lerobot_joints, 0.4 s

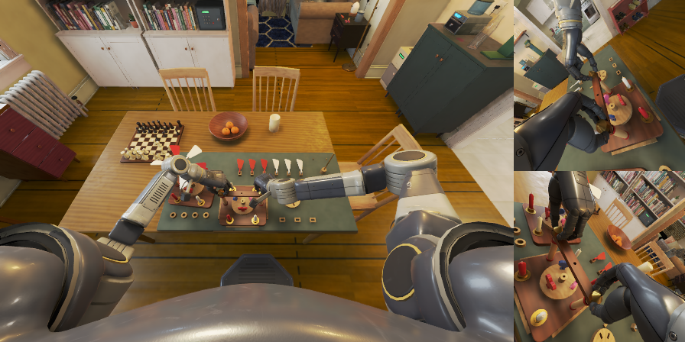R joints 30 64 -125 97 14 -47 80, 419 -21 188, 0 1 -100, 87 49 0, 19, tips 15 28 124, 24 62 125, 6 63 125, -10 40 61, -21 40 55. L joints 65 35 -85 82 70 -72 -72, 421 158 188, 0 0 -100, -14 99 0, 20, tips 15 -28 124, 24 -63 125, 6 -63 125, -10 -40 62, -21 -39 57. Torso joints 775. Base. Head 0 58. Camera 103 0 872, 53 0 -85, 0 -100 0
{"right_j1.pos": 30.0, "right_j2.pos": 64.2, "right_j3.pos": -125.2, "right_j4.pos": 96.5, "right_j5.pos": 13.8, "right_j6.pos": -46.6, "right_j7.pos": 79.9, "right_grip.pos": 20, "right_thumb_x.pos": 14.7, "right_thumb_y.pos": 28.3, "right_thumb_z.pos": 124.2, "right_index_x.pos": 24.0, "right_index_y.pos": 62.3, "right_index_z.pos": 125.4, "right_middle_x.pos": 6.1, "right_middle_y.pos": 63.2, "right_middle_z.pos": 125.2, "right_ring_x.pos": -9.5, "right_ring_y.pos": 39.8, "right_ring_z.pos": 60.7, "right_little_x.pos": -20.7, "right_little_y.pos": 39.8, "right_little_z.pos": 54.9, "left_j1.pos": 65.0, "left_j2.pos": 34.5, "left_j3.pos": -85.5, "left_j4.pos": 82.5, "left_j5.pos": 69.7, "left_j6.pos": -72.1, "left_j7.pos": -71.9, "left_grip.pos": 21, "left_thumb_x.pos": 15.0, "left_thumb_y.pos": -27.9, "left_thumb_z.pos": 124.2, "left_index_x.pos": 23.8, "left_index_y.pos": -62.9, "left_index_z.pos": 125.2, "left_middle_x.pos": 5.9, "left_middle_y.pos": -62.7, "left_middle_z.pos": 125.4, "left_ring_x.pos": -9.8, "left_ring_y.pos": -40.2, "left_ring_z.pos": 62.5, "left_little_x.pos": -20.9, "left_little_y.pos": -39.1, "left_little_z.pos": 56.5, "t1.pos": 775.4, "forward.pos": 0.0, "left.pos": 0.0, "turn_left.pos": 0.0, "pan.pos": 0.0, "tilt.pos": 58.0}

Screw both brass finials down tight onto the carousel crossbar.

{"right_j1.pos": 25.3, "right_j2.pos": 52.8, "right_j3.pos": -115.9, "right_j4.pos": 95.0, "right_j5.pos": 9.5, "right_j6.pos": -72.4, "right_j7.pos": 95.9, "right_grip.pos": 5, "right_thumb_x.pos": 15.8, "right_thumb_y.pos": 39.8, "right_thumb_z.pos": 121.3, "right_index_x.pos": 23.0, "right_index_y.pos": 57.2, "right_index_z.pos": 123.9, "right_middle_x.pos": 5.7, "right_middle_y.pos": 57.4, "right_middle_z.pos": 123.2, "right_ring_x.pos": -9.5, "right_ring_y.pos": 40.8, "right_ring_z.pos": 57.4, "right_little_x.pos": -20.9, "right_little_y.pos": 40.4, "right_little_z.pos": 52.5, "left_j1.pos": 51.3, "left_j2.pos": 42.6, "left_j3.pos": -82.0, "left_j4.pos": 71.6, "left_j5.pos": 80.2, "left_j6.pos": -81.3, "left_j7.pos": -92.2, "left_grip.pos": 5, "left_thumb_x.pos": 14.7, "left_thumb_y.pos": -36.0, "left_thumb_z.pos": 122.2, "left_index_x.pos": 22.9, "left_index_y.pos": -60.1, "left_index_z.pos": 124.0, "left_middle_x.pos": 5.9, "left_middle_y.pos": -57.9, "left_middle_z.pos": 123.5, "left_ring_x.pos": -9.7, "left_ring_y.pos": -40.2, "left_ring_z.pos": 58.4, "left_little_x.pos": -20.8, "left_little_y.pos": -39.4, "left_little_z.pos": 53.3, "t1.pos": 775.7, "forward.pos": 0.2, "left.pos": 0.0, "turn_left.pos": 0.0, "pan.pos": 0.0, "tilt.pos": 58.0}
